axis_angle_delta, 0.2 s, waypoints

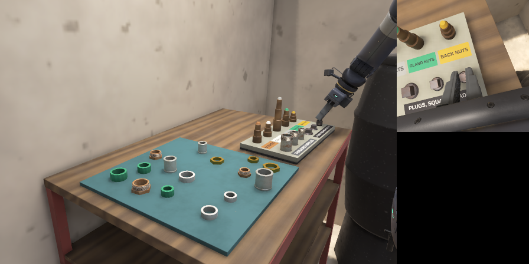R 435 -471 881, 50 -3 -86, -5 -100 0, 13. Base. Camera 204 628 1168, 55 -77 -32, -81 -59 0

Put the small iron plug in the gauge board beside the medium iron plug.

position: 0.0 0.0 -1.0; gripper: 0.0
base: 0.0 0.0 0.0
